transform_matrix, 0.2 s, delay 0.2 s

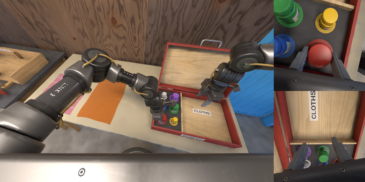R 423 -369 181, 0 0 -100, -100 0 0, 57. L 365 -157 61, -9 -36 -93, -97 23 0, 51. Base. Head 0 54. Camera 123 0 679, 59 0 -81, 0 -100 0
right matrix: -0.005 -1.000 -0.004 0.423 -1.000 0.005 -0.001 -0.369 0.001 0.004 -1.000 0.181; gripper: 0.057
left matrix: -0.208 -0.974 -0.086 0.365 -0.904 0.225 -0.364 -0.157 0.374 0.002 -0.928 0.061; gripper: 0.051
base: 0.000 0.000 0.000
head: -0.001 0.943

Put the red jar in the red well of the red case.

right matrix: -0.005 -1.000 -0.004 0.422 -1.000 0.005 0.000 -0.369 0.000 0.004 -1.000 0.181
left matrix: -0.208 -0.974 -0.086 0.365 -0.904 0.225 -0.364 -0.157 0.374 0.002 -0.927 0.058; gripper: 0.065
